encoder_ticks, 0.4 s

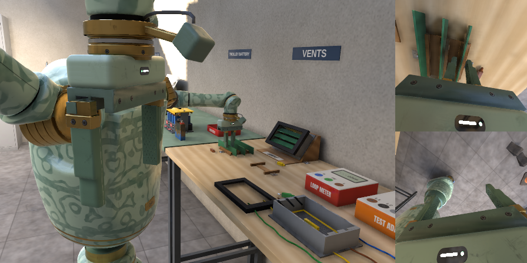R joints 20 129 -3 107 164 -107 45, 351 -449 323, 0 0 -100, 0 -100 0, 110. L joints 125 115 -116 90 -135 106 -107, 240 673 42, 1 1 -100, -78 -63 -1, 22. Torso joints 304. Base. Camera 517 -727 443, -29 93 -23, 95 30 2
2273,3520,2017,3265,3913,830,2565,110,3467,3352,730,3071,517,3259,831,22,304,0,0,2048

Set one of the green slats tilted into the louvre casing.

2273,3520,2018,3265,3914,830,2566,110,3469,3353,723,3070,520,3250,835,22,304,0,0,2048
